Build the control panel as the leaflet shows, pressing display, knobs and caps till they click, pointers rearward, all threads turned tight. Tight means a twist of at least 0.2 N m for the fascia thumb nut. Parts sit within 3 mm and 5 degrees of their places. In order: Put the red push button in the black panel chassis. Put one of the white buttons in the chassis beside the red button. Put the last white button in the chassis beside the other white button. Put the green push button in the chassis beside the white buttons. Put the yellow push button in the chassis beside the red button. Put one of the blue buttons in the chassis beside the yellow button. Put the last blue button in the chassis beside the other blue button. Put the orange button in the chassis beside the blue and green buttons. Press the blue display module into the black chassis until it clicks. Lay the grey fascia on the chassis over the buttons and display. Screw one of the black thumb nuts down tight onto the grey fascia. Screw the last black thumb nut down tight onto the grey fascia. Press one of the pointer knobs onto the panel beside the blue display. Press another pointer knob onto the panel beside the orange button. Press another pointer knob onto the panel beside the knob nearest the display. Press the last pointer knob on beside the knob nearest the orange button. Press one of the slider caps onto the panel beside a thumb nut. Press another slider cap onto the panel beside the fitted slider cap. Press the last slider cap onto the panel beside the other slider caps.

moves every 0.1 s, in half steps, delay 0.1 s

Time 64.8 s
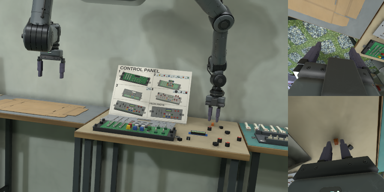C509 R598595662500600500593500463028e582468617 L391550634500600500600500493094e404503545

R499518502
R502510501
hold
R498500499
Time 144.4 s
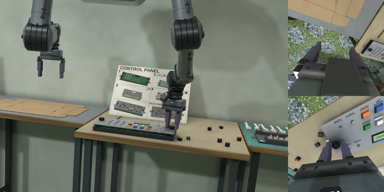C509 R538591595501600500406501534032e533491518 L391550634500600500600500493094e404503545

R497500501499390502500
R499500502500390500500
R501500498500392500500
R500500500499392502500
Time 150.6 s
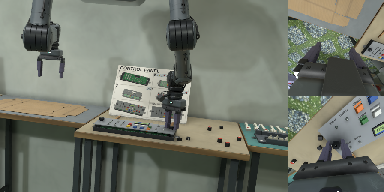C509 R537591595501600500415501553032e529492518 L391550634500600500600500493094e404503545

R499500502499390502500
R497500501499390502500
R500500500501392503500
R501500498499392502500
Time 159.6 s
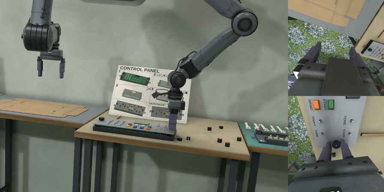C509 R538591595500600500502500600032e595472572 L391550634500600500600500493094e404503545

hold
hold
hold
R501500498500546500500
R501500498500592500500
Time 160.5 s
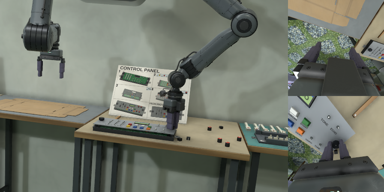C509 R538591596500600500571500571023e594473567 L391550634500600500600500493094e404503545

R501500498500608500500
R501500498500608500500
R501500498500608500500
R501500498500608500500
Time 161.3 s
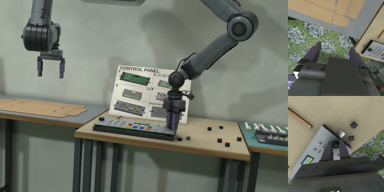C509 R537591596500600500556500417023e589478553 L391550634500600500600500493094e404503545

R501500498500608500500
R501500498500608500500
R501500498500608500500e450520442
R501500498500608500500
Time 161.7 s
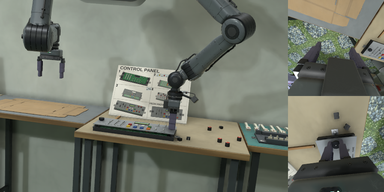C509 R537591596500600500476500403023e582481543 L391550634500600500600500493094e404503545

R501498498500608500500
R501498498498610499500
R500500500498612499500
R499500502500604500500
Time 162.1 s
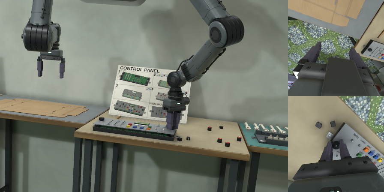C509 R538591595500600500413500451025e568485530 L391550634500600500600500493094e404503545

R499500502500564500500
R500500500500522500500
hold
hold
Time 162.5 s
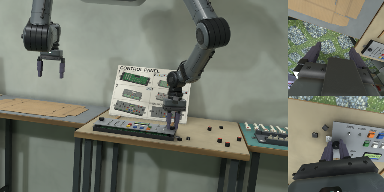C509 R538591595500600500401500488023e556488523 L391550634500600500600500493094e404503545

R501500503500534500500
R501500503500564500500
R502500501500548500500
R501500498500518500500
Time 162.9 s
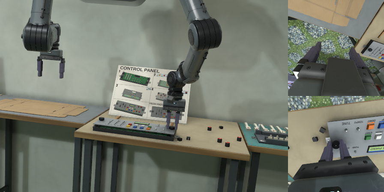C509 R538591595500600500401500516025e549490521 L391550634500600500600500493094e404503545

hold
hold
R500500500500502500510
R500500500500502500507
hold
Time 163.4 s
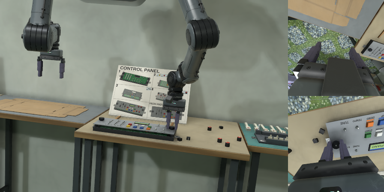C509 R538591595500600500402500519024e546490520 L391550634500600500600500493094e404503545

hold
hold
hold
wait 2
R500482500
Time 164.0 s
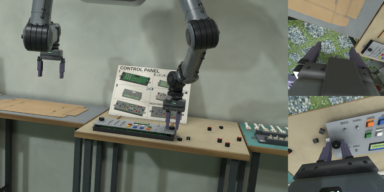C509 R538591595500600500402500520031e546490520 L391550634500600500600500493094e404503545

R504464501500498500503
R524460497500490500500
R548466494500480500500
R577474489500468500500
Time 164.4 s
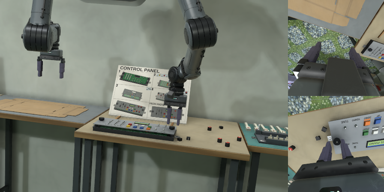C509 R538586595500600500402500518031e544489518 L391550634500600500600500493094e404503545

R600484488500458500500
R611494486498454499500
R615504486498452499500
R613514487500452500500
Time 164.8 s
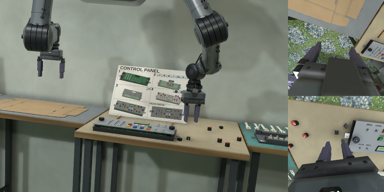C509 R560581592500600500401500486034e555486519 L391550634500600500600500493094e404503545

R610522487500454500500e565474522
R594532489500462500500
R573538491500470500500
R545540494500480500500
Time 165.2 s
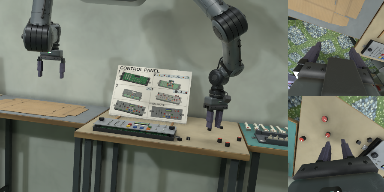C509 R584586590500600500411500454034e570480524 L391550634500600500600500493094e404504545

R522536496500490500500
R506520499
R500506500
hold
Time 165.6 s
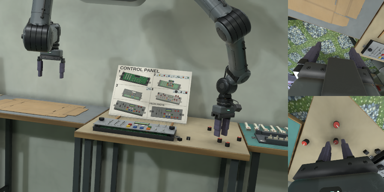C509 R590593589499600500416499445034e573481529 L391550634500600500600500493094e404504545

hold
R500516500
R501530498501498498500
R498528499
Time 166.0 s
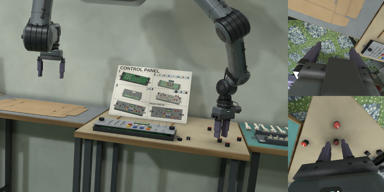C509 R590596589500600500416500445034e573482529 L391550634500600500600500493094e404504545

R498518499
R500510500
hold
hold
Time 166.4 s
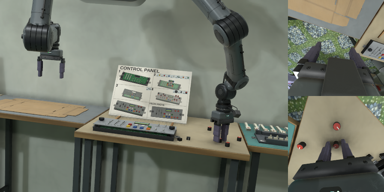C509 R590599589500600500417501445034e572483531 L391550634500600500600500493094e404504545

R500500500500500500465
hold
hold
hold
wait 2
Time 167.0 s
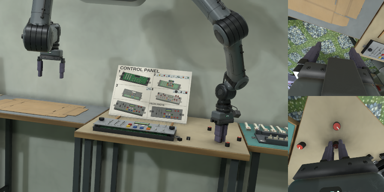C509 R590599589500600500417501445018e572483531 L391550634500600500600500493094e404504545

hold
hold
R501484498
R500468500
R487454505500498500500
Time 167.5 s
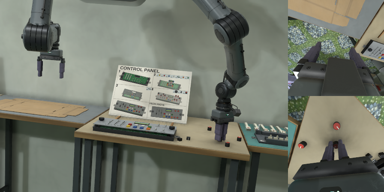C509 R590598589500600501417501445018e572483530 L391550634500600500600500493094e404504545

R467446509499496502500
R437446518499490502500
R412452527500484500500
R391464533500482500500
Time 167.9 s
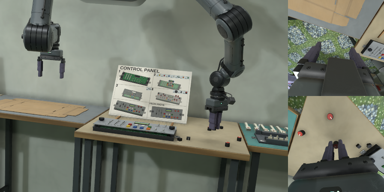C509 R580585592500600500420500440018e573479526 L391550634500600500600500493094e404504545

R383474534500480500500e476526508
R381484538500480500500e472536517
R382492536499480502500e472540524
R383498534499480502500
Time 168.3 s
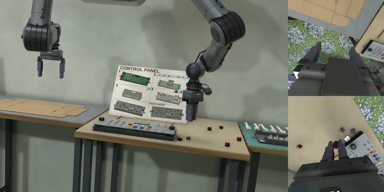C509 R554580599501600500430501429018e568483527 L391550634500600500600500493094e404504545

R384504536500480500500
R397512532500482500500
R413518526502484501500
R440522517502490501500
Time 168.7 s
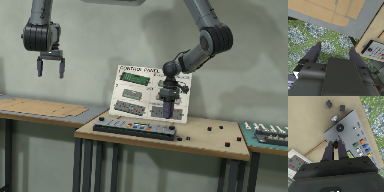C509 R530582607501600500441500419018e561493534 L391550634500600500600500493094e404503545

R467524509500494500500
R485516504
hold
hold
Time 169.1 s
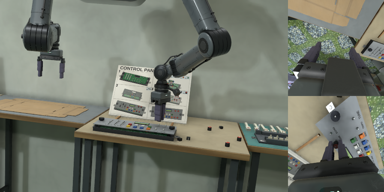C509 R523586609501600500445500417018e561495539 L391550634500600500600500493094e404503545

hold
R500504500
R500508500
R500512500
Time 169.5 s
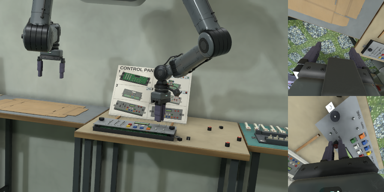C509 R523587608500600500444500417018e561495539 L391550634500600500600500493094e404503545

R500512500
R500508500
R500506500
R500504500
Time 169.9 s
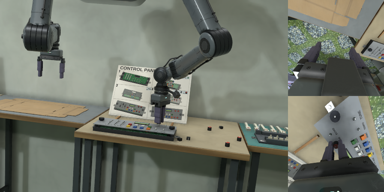C509 R524589608501600500444500417018e562495540 L391550634500600500600500493094e404503545

hold
hold
R500508500
R500516500
R500518500
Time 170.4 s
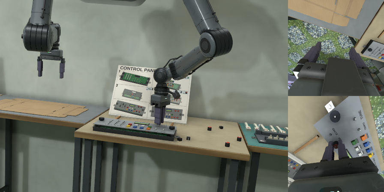C509 R524590608501600500444500417018e563495541 L391550634500600500600500493094e404503545

R500514500
R498514499
hold
hold
R498506499
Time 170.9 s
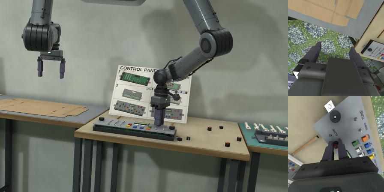C509 R524591608500600500444500417018e563495542 L392550634500600500600500493094e404503545

R500498500
R500496500
hold
hold
R500500500
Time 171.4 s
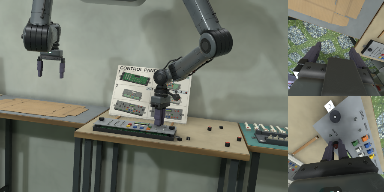C509 R524591608500600500444500417018e563496542 L391550634500600500600500493094e404504545

R498504499
hold
R498504499499500502510
hold
R498504499500500500500
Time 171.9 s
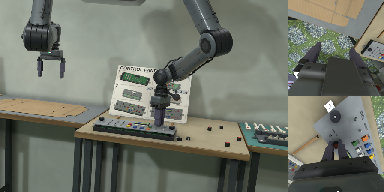C509 R524591608500600500444500417018e563496542 L391550634500600500600500493094e404503545

hold
hold
hold
hold
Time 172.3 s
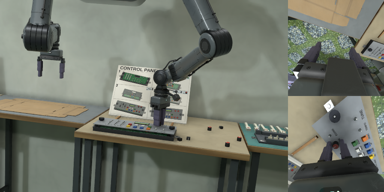C509 R523591608500600500444500417028e563496542 L391550634500600500600500493094e404503545

hold
hold
R500482500
R504466501500498500507
R520464509500486500500
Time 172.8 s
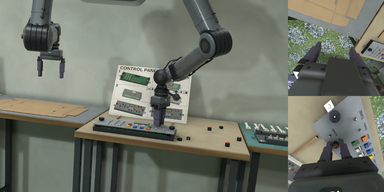C509 R524590608500600500445500417028e562496541 L391550634500600500600500493094e404503545

R540468520500472500500
R565476529500456500500
R582484536500444500500
R593490541500438500500
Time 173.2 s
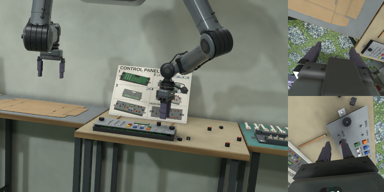C509 R532583612500600500463500407035e565495542 L391550634500600500600500493094e404503545

R595494542500436500500
R596498540498434499500
R594502539498434499500e551468546
R595508542500434500500e541470542
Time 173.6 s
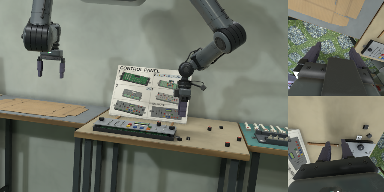C509 R553581621500600500512500401035e579488554 L391550634500600500600500493094e404503545

R593512541500434500500
R593516541500436500500
R590520539500438500500
R579526534500446500500
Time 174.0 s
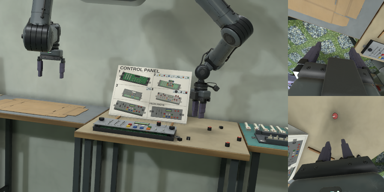C509 R574584631500600500559499419035e587482565 L391550634500600500600500493094e404503545

R563532528500456500500
R538536518502470501500
R520532509502484501500
R509520501
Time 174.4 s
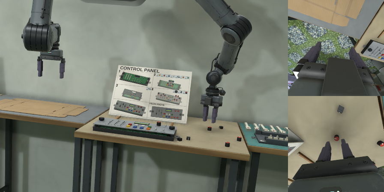C509 R588591637500600500582500443035e588481574 L391550634500600500600500493094e404503545

R503506502501498498500
hold
hold
R498516499498498499500
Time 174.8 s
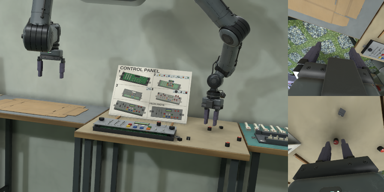C509 R589593637500600500584500446035e588482575 L391550634500600500600500493094e404503545

R500530500498496499500
R496528502
R500518500
R500510500
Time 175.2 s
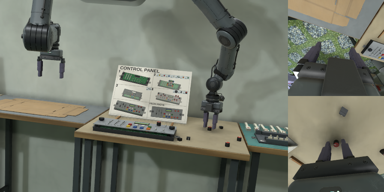C509 R589598637500600499585499447035e585484577 L391550634500600500600500493094e404503545

hold
R500500500
R500498500500500500465
hold
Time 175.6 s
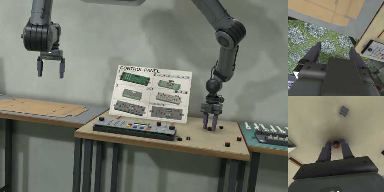C509 R589599637500600500585499447035e585485578 L391550634500600500600500493094e404503545

R500500500
hold
hold
hold
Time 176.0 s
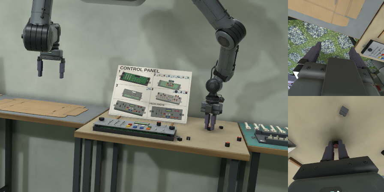C509 R589599637500600499585499447018e585485578 L391550634500600500600500493094e404503545

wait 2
R500486500
R498470499
R490454491500504500500
R471446478500510500500e521478458
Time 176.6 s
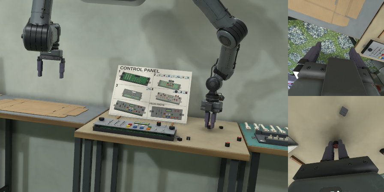C509 R588596637500600500585500447018e586483576 L391550634500600500600500493094e404503545

R445448460500518500500e515482445
R420456444499526502500
R407466435499532502500
R402474431500534500500
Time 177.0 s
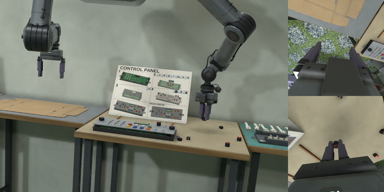C509 R577585629500600500577500436018e590479565 L391550634500600500600500493094e404503545

R398482429500534500500
R395488430499534502500
R395494430499536502500e468518444
R398498429500534500500e461520440
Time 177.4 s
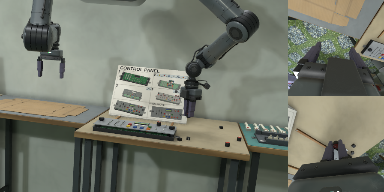C509 R555580614500600500558500418018e588479553 L391550634500600500600500493094e404503545

R398504429500534500500
R400508433500534500500
R410512440500530500500
R425516447500524500500
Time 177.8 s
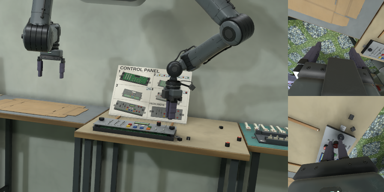C509 R532581598500600499534499406018e579483540 L391550634500600500600500493094e404503545

R448520463502518501500
R470522477502512501500
R487514491
hold
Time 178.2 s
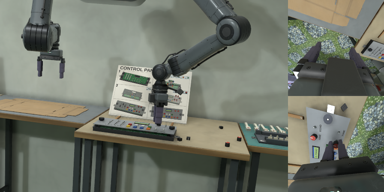C509 R520585589500600500520500402018e576484537 L391550634500600500600500493094e404503545

hold
hold
R500506500
R500510500
